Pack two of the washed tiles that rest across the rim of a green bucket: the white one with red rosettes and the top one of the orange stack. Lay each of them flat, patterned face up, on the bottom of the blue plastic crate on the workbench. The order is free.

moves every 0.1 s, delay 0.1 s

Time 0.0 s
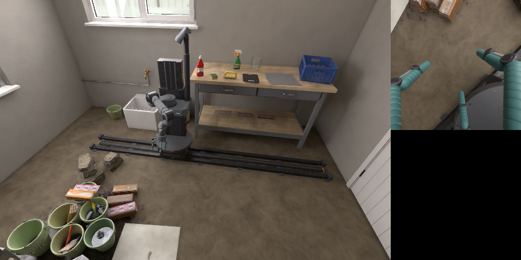C538 R406843601479594474405487529128e443726593

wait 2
R502501499500501499500
R504503499501503498500
R507504498501505497500
R510506497501507496500
R513507496502508495500
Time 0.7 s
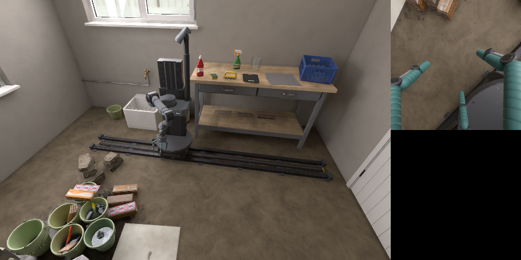C538 R409845601481595476407490534128e443726592

R515508494503510493500
R517508493503512492500e497500482
R520509492504513492500
R522510490504514492500
R523508488504515492500e496497482
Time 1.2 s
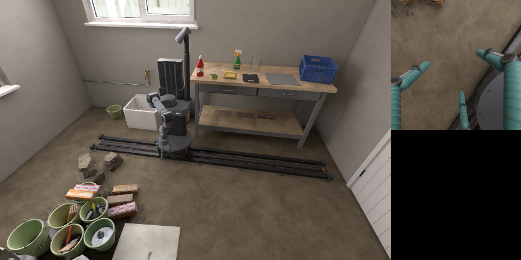C538 R418850597489598485416499554128e441725586

R524507486505516492500
R524507484506516492500
R523506482506516493500e494498477
R522505480506517494500
R520504478507517496500
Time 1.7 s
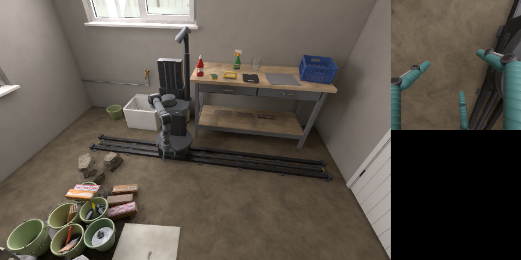C538 R431854588500600497437503578128e439724576

R515501475506517497500e494496479
R511500472505517499500
R507500470505517501500
R501498468504518503500
R495497465503518505500
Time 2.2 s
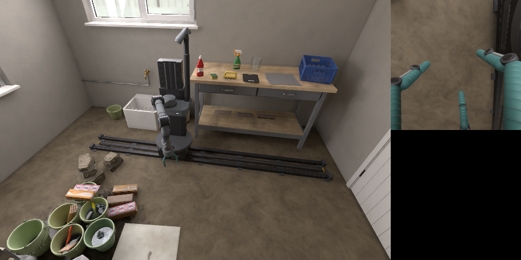C538 R438854573503600507466494594128e437722565

R488496463502518507500
R481494461500518510500e497497492
R474491459498519513500
R466488456495519515500e498495494
R460485456493520516500e499497490
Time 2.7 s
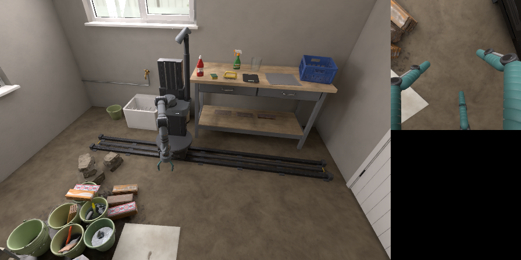C538 R428850552489599509503491600128e435720558

R457481456491519517500e500495494
R454474454489517518500e500496497
R455468451488514517500e501492500
R458463449487509515500e502491501
R461457449487503513500e502487503
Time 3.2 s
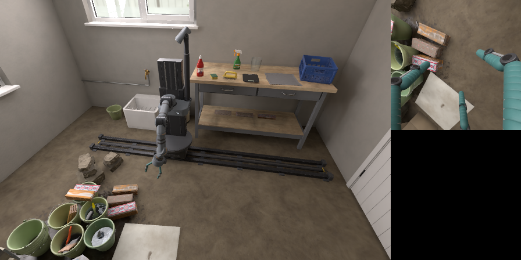C538 R404836528462593500534514593128e434716555

R465451449489498511500e501483505
R468446451491493510500e501483506
R470442453492490510500e501480508
R471441460494489511500e501482508
R472439465495489511500e501482509
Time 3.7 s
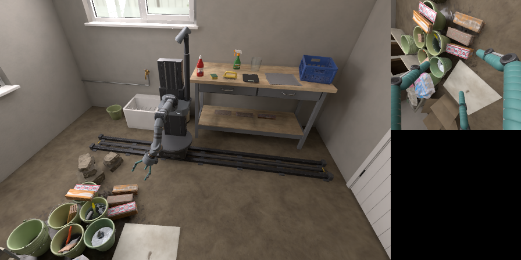C538 R386807501447582479521537591128e434707558

R473439472496490511500e502483512
R473440479497491511500e501484512
R474443484498492511500e501486513
R476446489498493511500e501487512
R479450493499495511500e503490512
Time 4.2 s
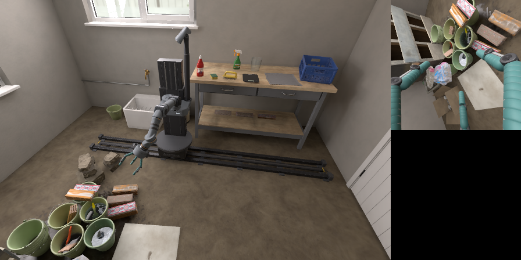C538 R371774489437569464496543590128e434697564

R481455496499496510500e502491510
R484461498499497508500e501491509
R486466500500497507500e501493509
R489472501500498506500e501496506
R492479501500499505500
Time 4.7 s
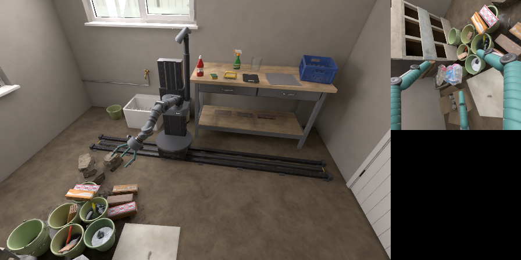C538 R362751488430558459483543589128e434690570

R494486501500499504500
R496492501
R499497500
hold
hold
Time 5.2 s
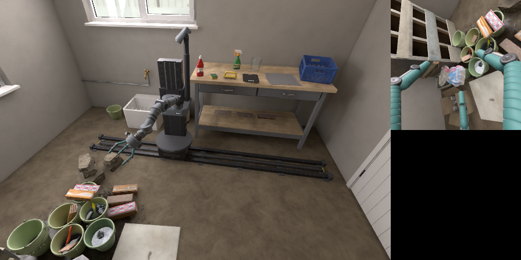C538 R360746488428555458480542589128e434689572

hold
hold
B500495500
B500488500
B499479500
B499471500
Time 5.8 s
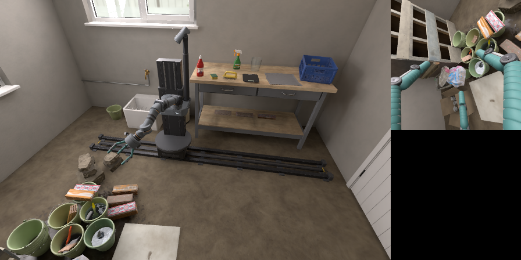C538 R357746489427555458480542589128e432689572

B500464500
B499457500
B499451500
B499446501
B498441501
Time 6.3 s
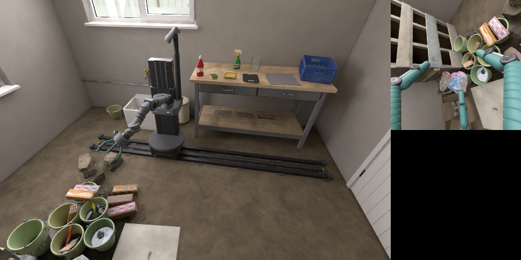C538 R334746493428554458480542589128e411689576

B499437500
B499434500
B498433500
B498431500
B499431500
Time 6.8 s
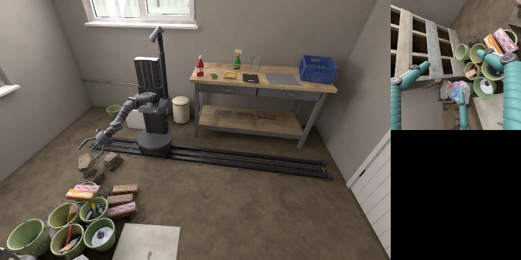C538 R299746499428555458480542589128e376689582

B499432501
B498434501
B498437500
B499440500
B499445500
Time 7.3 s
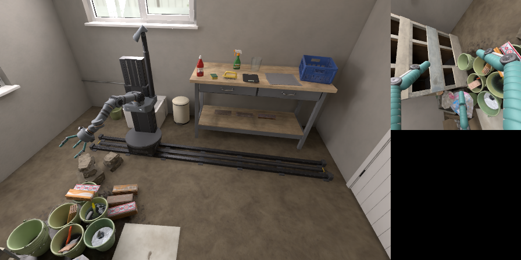C538 R262746505428555458480542589128e340689588

B498451500
B499457500
B500463500
B499470500
B499477501
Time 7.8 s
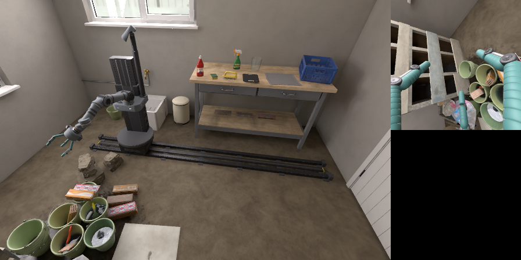C538 R238746509428555458480542589128e314689593

B500485501
hold
hold
hold
hold
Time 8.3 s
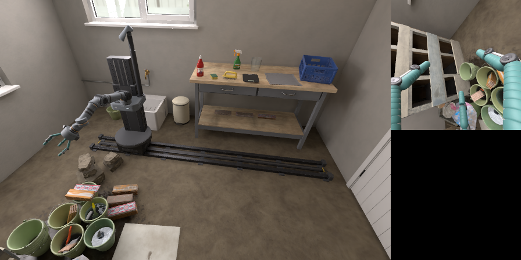C538 R234746510428555457479542588128e307689594

hold
R500500500
R501502500
R500506500e500506500
R500509500e500510500
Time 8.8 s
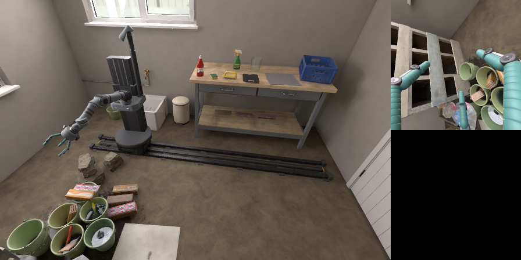C538 R233747510428555457479542589128e307689594

R500512500e500512500
R500514500e500515500
R500519500e500519500
R500522500e500521500
R500523500e500522500
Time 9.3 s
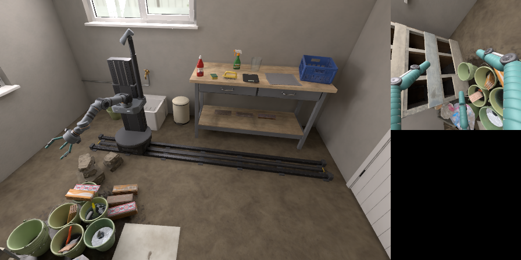C538 R233755510428555458479542589128e307697594

R500526500e500524500
R500524500e500524500
R500522500e500522500
R501520500e500520500
R500522500e500521500
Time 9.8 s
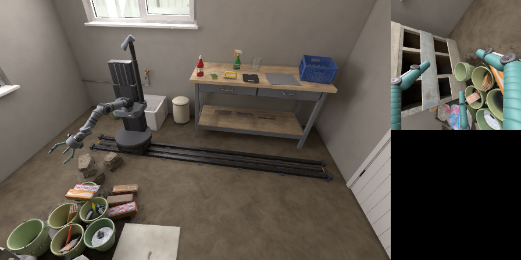C538 R233769510428555458479542589128e307710594

R500520500e500520500
R500519500e500520500
R500521500e500521500
R500520499e500520500
R500519500e500519500
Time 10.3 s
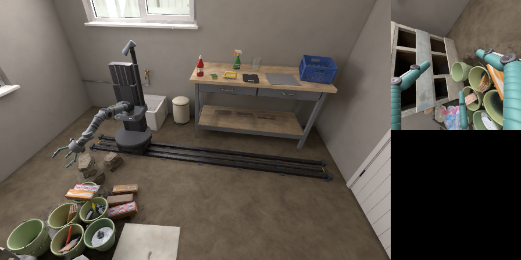C538 R233780510428555458479542589128e307721594

R500519500e500519500
R500519500e500519500
R500518500e500518500
R500517500e500517500
R500516500e500516500
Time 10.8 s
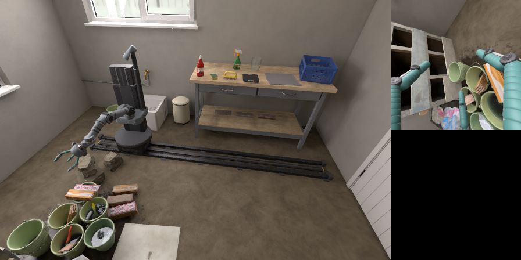C538 R233790510428555458479542589128e307732593

R500516500e500516500
R500518500e500517500
R500517500e500517500
R500516500e500516501
R501518500e500518501
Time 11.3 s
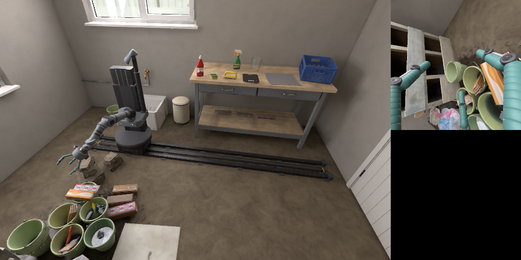C538 R233800510428555457479542589128e307741593

R500522500e500522500
R500522500e500522500
R500522500e500522500
R500521500e500522500
R500521500e500522500
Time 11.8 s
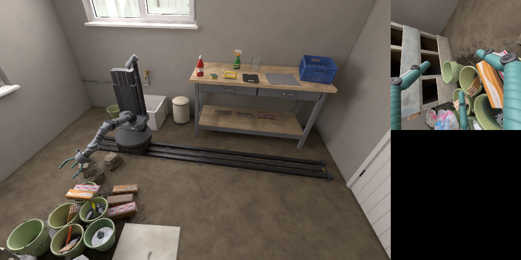C538 R233812510428555458479542589128e307752593

R500522500e500522500
R500522500e500521500
R500520500e500520500
R500520500e500520500
R500520500e500520500
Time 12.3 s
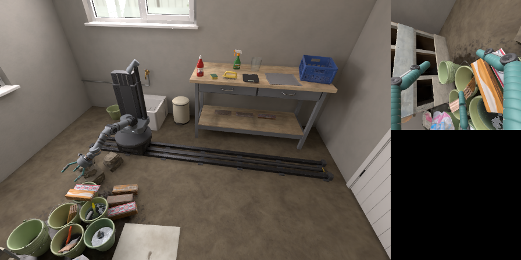C538 R233823510428555457479542589128e307764593

R500519500e500519500
R500518500e500519500
R500520500e500520500
R500521500e500520500
R500519500e500519500
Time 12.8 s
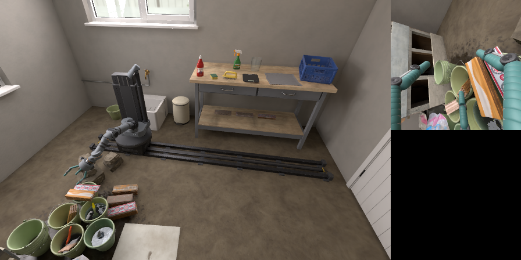C538 R233834510428555458479542589128e307775593

R500517500e500518501
R500514500e500517501
R500511500e500513501
R500508500e500508500
R500505500e500506499
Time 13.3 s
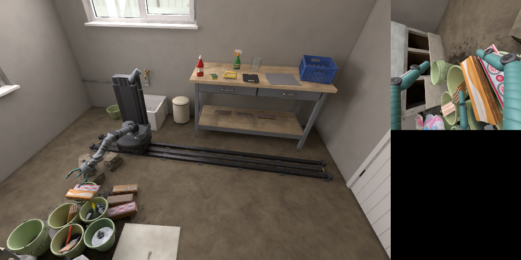C538 R234842510428555457479542588128e307785594

R499503500e500503501
R500502500
hold
hold
hold
R503504492499501501500
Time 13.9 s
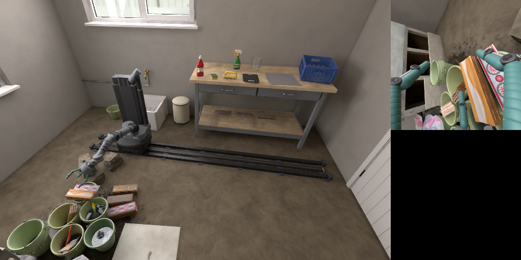C538 R233843510428555458479542589128e307786594

R505507482498502502500
R507511473498503503500
R508513470498504504500
R509518472498504504500
R506520478498502503500
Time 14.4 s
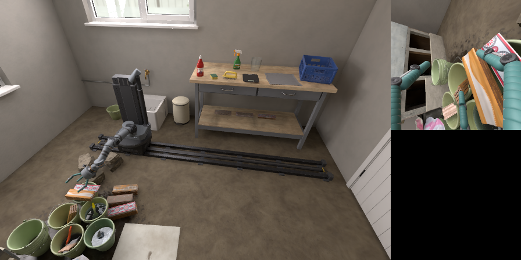C538 R237848499424551460482543589128e307797584

R504522487499500502500
R503521495
R502518498
R501513498
R500507498500497499500
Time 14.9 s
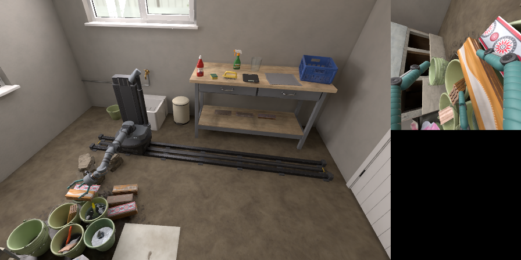C538 R238859493421548461483544588128e306811579

R500503499501494497500
R501501499503491495500
R501501499503489495500
R501502499503487495500
R503502499504485495500
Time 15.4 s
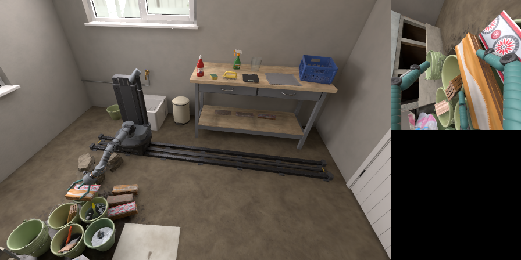C538 R238861493429553453474542587128e305805582

R503502500503485496500
R503502500503485497500
R503502500503485497500
R503502500502485498500
R503502500502485498500
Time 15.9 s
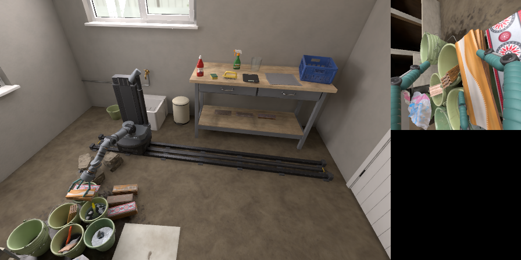C538 R240861492448560439453540579128e298793587

R504502500502485498500
R503502500501485499500
R504502500501486499500
R503502500501489499500
R502502500500492500500
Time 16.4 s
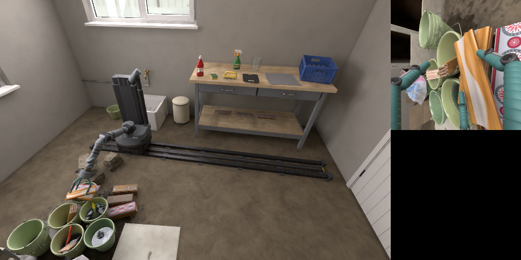C538 R242861492468563429434539564128e288785590

R501502501500500500500
R499502502501508499500
R497501502502514500500
R497500503501518500500
R499499503501519500500
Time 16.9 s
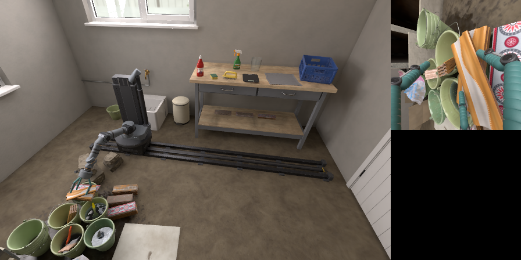C538 R241862493465564432438538568128e289784589

R497499504501519500500
R498500504501519499500
R498500504501519499500
R498499505501519500500
R499499505501518500500
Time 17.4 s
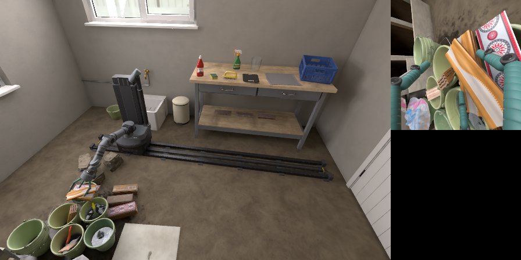C538 R241862496445567450467538587128e298789584

R500500505501515499500
R499501505501512499500
R499501503500507500500
hold
R500499499
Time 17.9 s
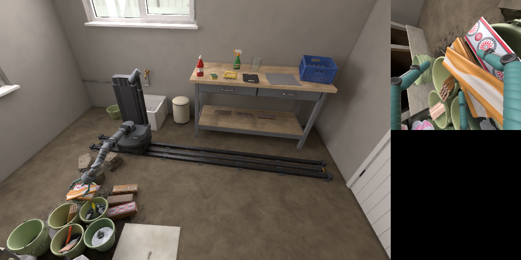C538 R241862498435568466490537593128e299798579

hold
R500500500
R500500500500500500478
R502500499
R504501499500501500500
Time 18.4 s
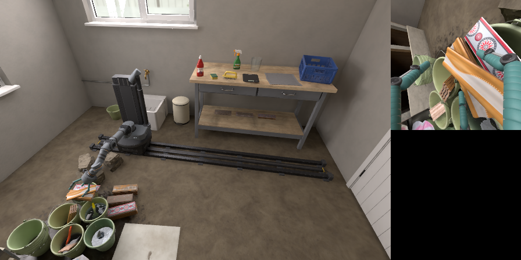C538 R241862498435568466490537592127e299798579

R505502499
R503502499
R501501499
R500502499
R500502499
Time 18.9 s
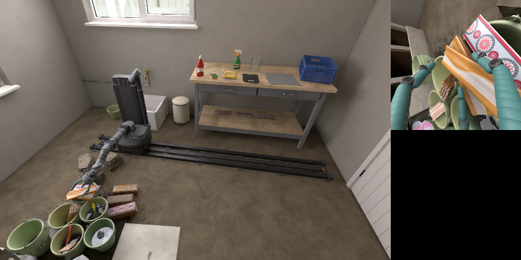C538 R242863497435568467491537593106e300800579

R500502500
R500502500
R500503500
R500503500
hold
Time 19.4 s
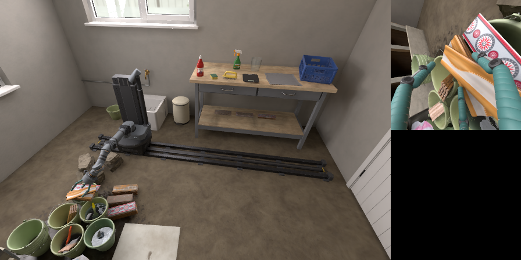C538 R243864497435568466491537592106e300801579

R500500500
hold
hold
hold
hold
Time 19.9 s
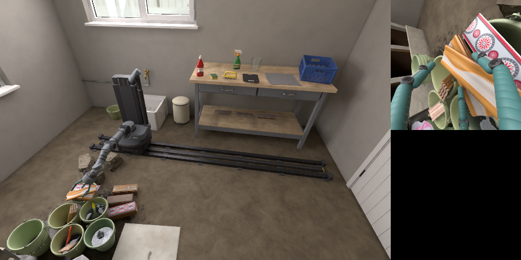C538 R243864497435568467491537593106e300801579

hold
hold
R500500501
hold
R500500500
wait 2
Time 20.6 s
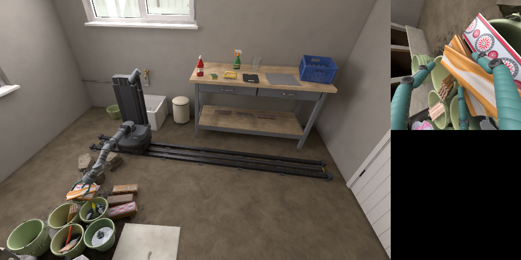C538 R243864497435568467491537593106e300801579

R500500500500500500468
hold
hold
hold
hold
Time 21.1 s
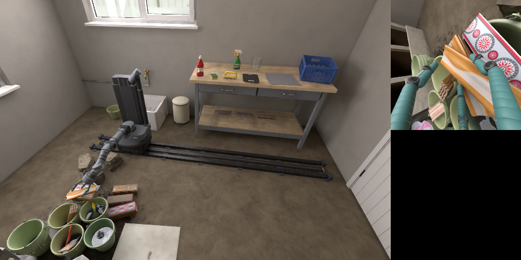C538 R243864497435568467491537593090e300801579

hold
hold
hold
hold
hold
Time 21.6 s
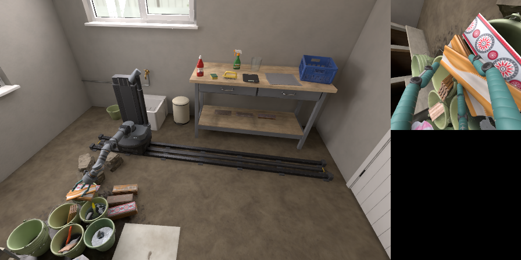C538 R243864497435568467491537593088e300801579

R501490501500499500500
R502480502500497500500
R506472506500493500500
R510473512501488500500
R515478516501484500500
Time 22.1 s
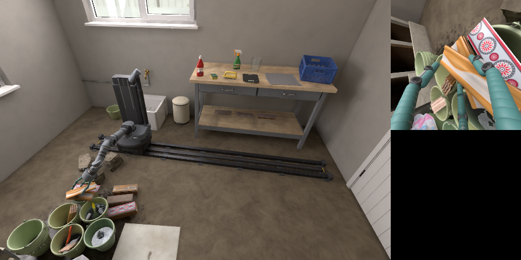C538 R244855499438568461483537591088e301791582

R516487518501483499500
R516494519501483499500
R516496519501482500500
R516499518501482500500
R516500518501483499500
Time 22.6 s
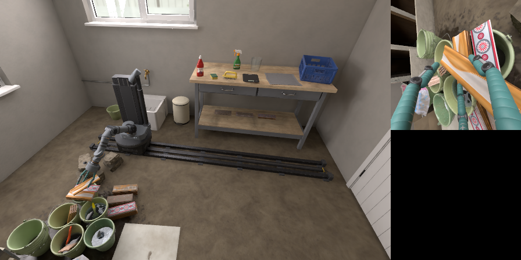C538 R253850509455568442453537580088e305770597

R516500519501483499500
R516497518500482500500
R515491516500482500500
R515483515501482500500
R514470512501482500500
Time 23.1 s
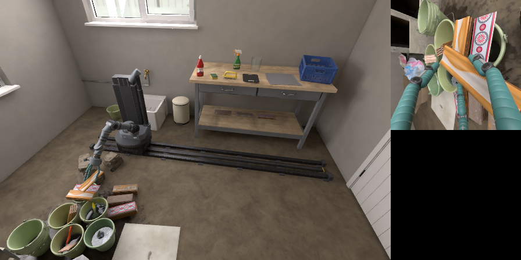C538 R262847518477568430428537559088e304763610

R513459509500483500500
R509452506500486499500
R506449502500489499500
R503448498500491500500
R502446495499493500500
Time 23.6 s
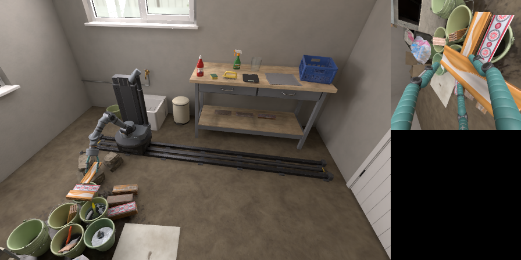C538 R269823522497569427415537538088e298747620

R500446494499496500500
R499446492499497500500
R499446491499497500500
R498447491498498500500
R498450491
